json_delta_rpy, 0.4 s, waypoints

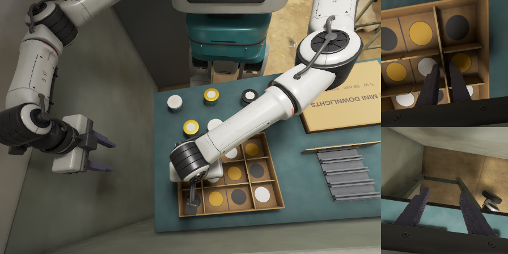R 578 -280 938, 0 0 -100, -95 -30 0, 63. L 569 -3 837, 0 0 -100, 30 -95 0, 20. Base. Camera 619 59 1425, -33 -21 -92, -21 97 -14

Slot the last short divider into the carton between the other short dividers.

{"right": {"position": {"x": -0.1, "y": -0.2, "z": -0.2}}, "left": {"position": {"x": -2.2, "y": 3.4, "z": 42.6}, "rotation": {"roll": 0.0, "pitch": 0.0, "yaw": 1.0}}, "base": {"forward": -0.2, "left": 0.0, "turn_left": 0.0}}
